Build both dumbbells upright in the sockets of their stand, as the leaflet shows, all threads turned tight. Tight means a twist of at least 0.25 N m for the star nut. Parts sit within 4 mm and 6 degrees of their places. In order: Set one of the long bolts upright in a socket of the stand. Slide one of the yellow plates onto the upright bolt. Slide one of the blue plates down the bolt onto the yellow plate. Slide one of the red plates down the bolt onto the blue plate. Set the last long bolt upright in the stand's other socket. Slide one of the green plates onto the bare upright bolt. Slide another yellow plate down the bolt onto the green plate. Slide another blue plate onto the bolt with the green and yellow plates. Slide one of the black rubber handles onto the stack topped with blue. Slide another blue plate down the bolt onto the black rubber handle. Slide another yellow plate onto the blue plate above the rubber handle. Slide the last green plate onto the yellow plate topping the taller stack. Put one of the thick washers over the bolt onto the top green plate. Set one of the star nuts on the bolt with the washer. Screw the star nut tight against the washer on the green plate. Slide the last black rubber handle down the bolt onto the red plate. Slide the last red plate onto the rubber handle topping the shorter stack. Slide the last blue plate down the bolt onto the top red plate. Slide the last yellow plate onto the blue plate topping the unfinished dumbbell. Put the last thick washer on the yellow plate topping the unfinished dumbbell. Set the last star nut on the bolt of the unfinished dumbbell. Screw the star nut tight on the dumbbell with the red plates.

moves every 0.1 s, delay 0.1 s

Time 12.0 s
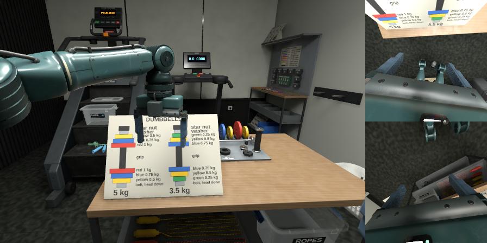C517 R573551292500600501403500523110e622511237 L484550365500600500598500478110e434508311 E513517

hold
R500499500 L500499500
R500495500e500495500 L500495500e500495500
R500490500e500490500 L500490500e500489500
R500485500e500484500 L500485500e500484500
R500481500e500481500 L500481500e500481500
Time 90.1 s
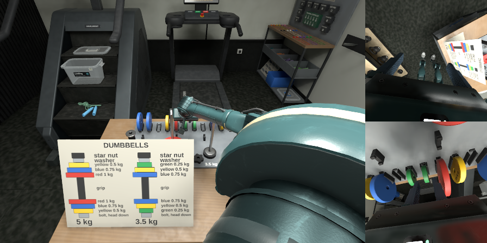C538 R502641430498581559400498500032e550580342 L372542281500600501565500576110e395500210 E451539

R501511506
R501516509
R500518512
R500516512
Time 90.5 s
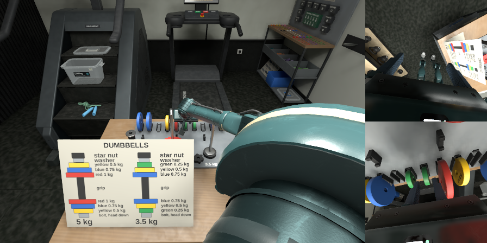C538 R502645432498581559400498500032e547581341 L372542281500600501565500576110e395500210 E451539

R500513509
R500507505
hold
hold
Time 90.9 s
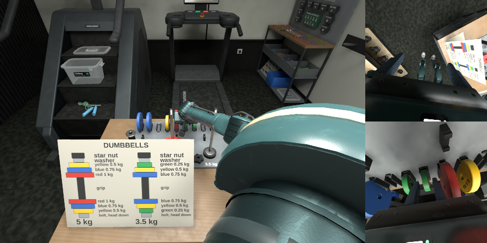C538 R502651436498581559400498500032e539582342 L372543281500600501565500576110e396500210 E451539

hold
R500500500500500500468
hold
hold
hold
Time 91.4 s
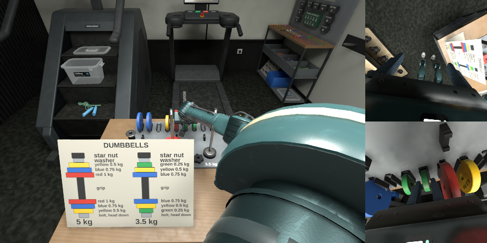C538 R502651436498581559400498500020e539582342 L372542281500600501565500576110e396500210 E451539

hold
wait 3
R500495500
R500487500
R501473501501499498500
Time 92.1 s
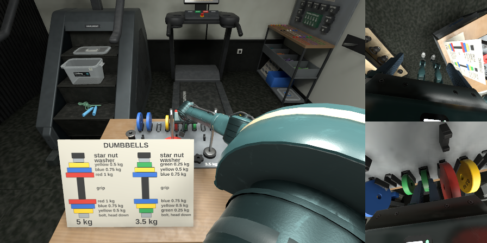C538 R502651435498581559400498500014e540582342 L372543281500600501565500576110e396500210 E451539

R502460502502497493500
R504450502505494487500
R506445501507491480500
R508444495510489476500e522478506
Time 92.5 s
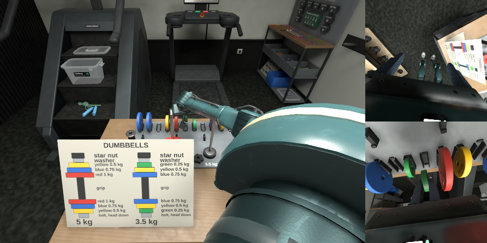C538 R503636436503579561400507495014e546578344 L372542281500600500565500576110e395500210 E451539

R510444489512487474500
R512447481513487474500
R514450475513487474500
R515454469514487474500
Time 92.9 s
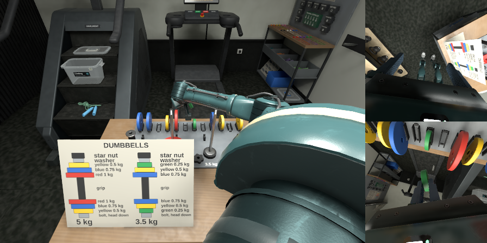C538 R507613432517564575411543483014e557569345 L372543281500600500565500576110e395500210 E451539

R516459465515487473500
R517465462516487474500
R519469459516486474500
R521475457515486474500
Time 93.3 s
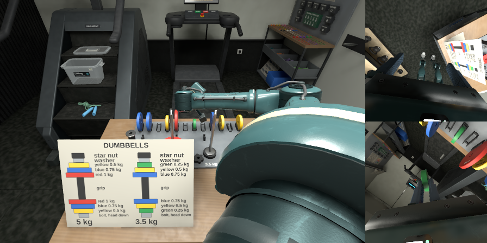C538 R513596417521539590438576482014e571558342 L372543281500600500565500576110e395500210 E451539

R522481456515486474500
R523489457514486475500
R524497459512486475500
R522503466510489478500
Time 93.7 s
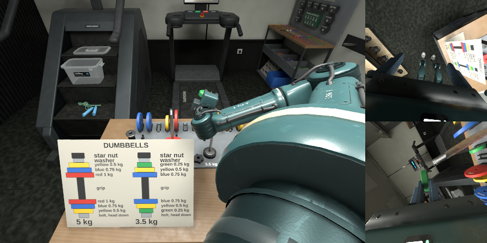C538 R522588399511512599472596491014e581544338 L372543281500600500565500576110e395500210 E451539

R518505476507492484500
R511505487505495490500
R505502495
hold
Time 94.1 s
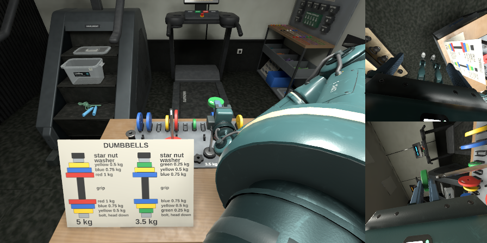C538 R529590388499500600497600500014e583537336 L372543281500600501565500576110e395500210 E451539

R500500500500500500500
R500500500
R501501500
R501503500
R500505500
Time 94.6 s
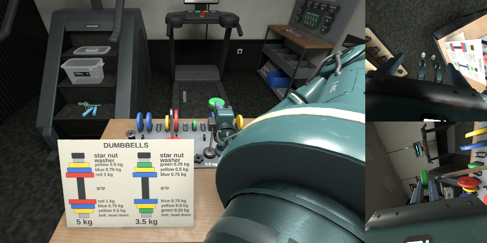C538 R530590388499500600498600500014e583537336 L372543281500600501565500576110e395500210 E451539

R500505500
R501505500
R501505500
R500505500
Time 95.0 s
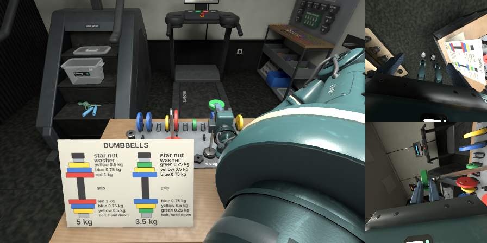C538 R530593388499500600498600500014e583539336 L372543281500600501565500576110e395500210 E451539

R500504500
R500504500
R500505499
R500505499
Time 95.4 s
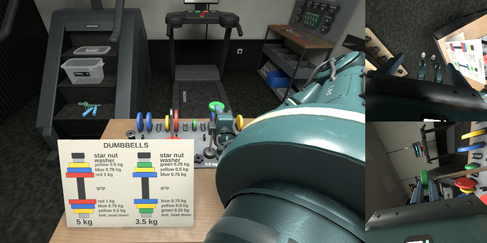C538 R530595388499500600498600500014e583541336 L372543281500600501565500576110e395500210 E451539

R500505500
R500504500
hold
hold
